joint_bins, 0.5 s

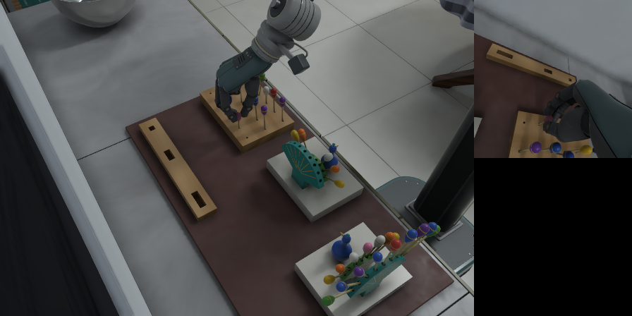R joints 107 53 -120 108 56 -62 88, 583 -217 955, 0 4 -100, 94 -34 -1, 5, tips 15 36 125, 24 58 126, 7 55 126, -10 40 66, -21 39 59. Torso joints 700. Base. Camera 905 301 1585, -32 -52 -79, -85 53 0

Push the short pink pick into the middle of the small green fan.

130 129 129 128 131 126 126 1 130 143 123 127 120 126 127 125 125 128 128 125 128 128 126 128 128 128 128
